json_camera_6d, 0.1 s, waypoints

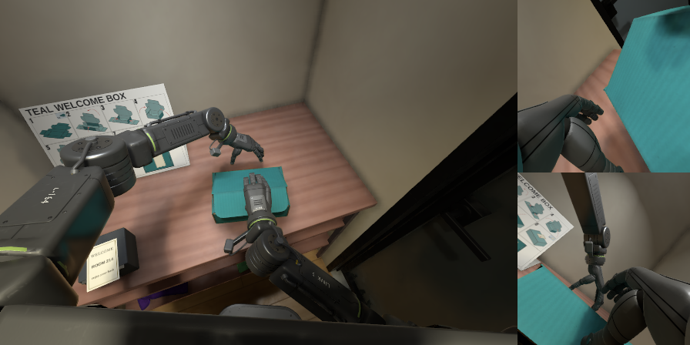R -23 56 597, -9 -4 100, -12 -99 -5, 61, tips 12 2 104, 17 76 105, 3 76 106, -10 76 103, -23 77 91. L -41 -42 755, 0 58 81, -99 13 -9, 81, tips 13 10 103, 18 -89 104, 3 -90 105, -11 -90 102, -24 -88 86. Base. Head 3 54. Camera 1507, 0 -58 -81
{"right": {"position": [-0.023, 0.056, 0.597], "rotation": [-0.988, 0.126, -0.087, -0.122, -0.991, -0.048], "gripper": 0.061, "thumb": [0.012, 0.002, 0.104], "index": [0.017, 0.076, 0.105], "middle": [0.003, 0.076, 0.106], "ring": [-0.010, 0.076, 0.103], "little": [-0.023, 0.077, 0.091]}, "left": {"position": [-0.041, -0.042, 0.755], "rotation": [0.156, 0.801, -0.578, -0.988, 0.127, -0.090], "gripper": 0.081, "thumb": [0.013, 0.010, 0.103], "index": [0.018, -0.089, 0.104], "middle": [0.003, -0.090, 0.105], "ring": [-0.011, -0.090, 0.102], "little": [-0.024, -0.088, 0.086]}, "base": [0.000, 0.000, 0.000], "head": [0.050, 0.950]}

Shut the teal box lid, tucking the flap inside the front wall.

{"right": {"position": [-0.023, 0.056, 0.598], "rotation": [-0.988, 0.126, -0.088, -0.122, -0.991, -0.045], "gripper": 0.060, "thumb": [0.013, 0.004, 0.104], "index": [0.017, 0.076, 0.105], "middle": [0.003, 0.076, 0.106], "ring": [-0.010, 0.077, 0.103], "little": [-0.024, 0.077, 0.091]}, "left": {"position": [-0.042, -0.042, 0.755], "rotation": [0.160, 0.803, -0.574, -0.987, 0.135, -0.086], "gripper": 0.081, "thumb": [0.013, 0.011, 0.103], "index": [0.018, -0.090, 0.104], "middle": [0.003, -0.090, 0.105], "ring": [-0.011, -0.090, 0.102], "little": [-0.023, -0.088, 0.086]}, "base": [0.000, 0.000, 0.000], "head": [0.050, 0.950]}
